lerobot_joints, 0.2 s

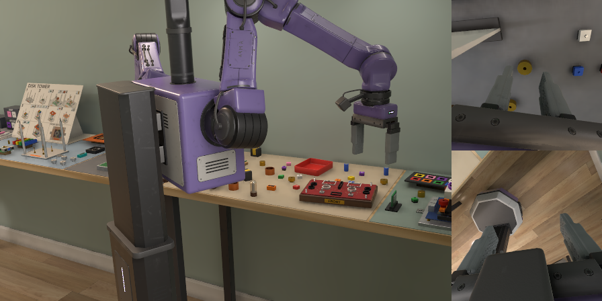R joints 170 -19 -33 126 44 -68 -27, 363 -370 244, 0 0 -100, 0 -100 0, 94. L joints 156 51 -63 80 17 -53 -48, 213 737 58, 0 0 -100, -23 97 0, 40. Torso joints 721. Base. Camera -508 -1185 600, 48 83 -28, 86 -51 -5
{"right_j1.pos": 169.7, "right_j2.pos": -19.2, "right_j3.pos": -32.7, "right_j4.pos": 126.2, "right_j5.pos": 44.5, "right_j6.pos": -68.2, "right_j7.pos": -26.9, "right_grip.pos": 100, "left_j1.pos": 156.0, "left_j2.pos": 50.6, "left_j3.pos": -63.3, "left_j4.pos": 80.2, "left_j5.pos": 17.5, "left_j6.pos": -52.9, "left_j7.pos": -48.4, "left_grip.pos": 42, "t1.pos": 721.3, "forward.pos": 0.0, "left.pos": 0.0, "turn_left.pos": 0.0}

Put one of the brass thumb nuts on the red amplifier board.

{"right_j1.pos": 169.7, "right_j2.pos": -19.2, "right_j3.pos": -32.7, "right_j4.pos": 126.1, "right_j5.pos": 44.5, "right_j6.pos": -68.2, "right_j7.pos": -26.9, "right_grip.pos": 100, "left_j1.pos": 154.7, "left_j2.pos": 52.2, "left_j3.pos": -62.0, "left_j4.pos": 79.8, "left_j5.pos": 17.0, "left_j6.pos": -51.3, "left_j7.pos": -48.7, "left_grip.pos": 42, "t1.pos": 721.3, "forward.pos": 0.1, "left.pos": 0.0, "turn_left.pos": 0.0}
